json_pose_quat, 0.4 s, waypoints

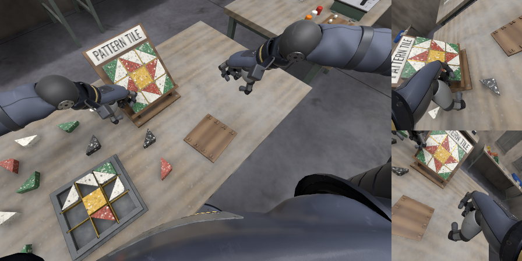R 463 -222 189, 0 0 -100, 87 50 0, 24, tips 16 20 106, 17 74 107, 6 44 74, -10 40 66, -22 39 60. L 498 121 115, -2 -1 -100, -73 68 1, 23, tips 17 -20 106, 16 -74 108, 6 -43 74, -10 -40 66, -21 -39 60. Base. Camera 119 -17 611, 46 -11 -88, -24 -97 0
{"right": {"position": [0.463, -0.222, 0.189], "rotation": [0.001, -0.499, -0.866, -0.002], "gripper": 0.024, "thumb": [0.016, 0.020, 0.106], "index": [0.017, 0.074, 0.107], "middle": [0.006, 0.044, 0.074], "ring": [-0.010, 0.040, 0.066], "little": [-0.022, 0.039, 0.060]}, "left": {"position": [0.498, 0.121, 0.115], "rotation": [0.012, 0.401, -0.916, -0.001], "gripper": 0.023, "thumb": [0.017, -0.020, 0.106], "index": [0.016, -0.074, 0.108], "middle": [0.006, -0.043, 0.074], "ring": [-0.010, -0.040, 0.066], "little": [-0.021, -0.039, 0.060]}, "base": [0.000, 0.000, 0.000]}

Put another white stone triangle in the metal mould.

{"right": {"position": [0.460, -0.220, 0.191], "rotation": [-0.001, -0.500, -0.866, -0.002], "little": [-0.021, 0.039, 0.060]}, "left": {"position": [0.494, 0.124, 0.118], "rotation": [0.010, 0.402, -0.916, 0.001], "thumb": [0.017, -0.020, 0.107]}, "base": [0.010, 0.000, 0.067]}
